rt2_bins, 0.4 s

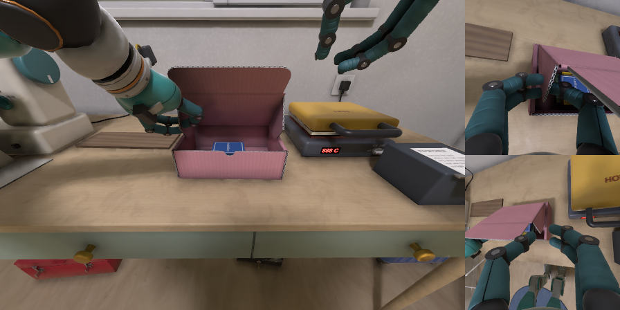R 464 -152 997, 52 29 -80, 7 -95 -30, 20, tips 0 -19 145, 12 18 147, -12 19 146. L 513 108 865, 70 -15 -70, -4 -98 17, 0, tips 0 10 129, 12 -6 131, -12 -7 130. Base. Head 0 31. Camera 192 0 988, 85 0 -52, 0 -100 0

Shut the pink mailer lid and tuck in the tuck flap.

0 117 178 155 138 124 138 214 128 128 128 128 128 128 128 128 128 128 128 128 128 128 128 255 128 128 128 128 128 128 128 128 128 128 128 128 128 128
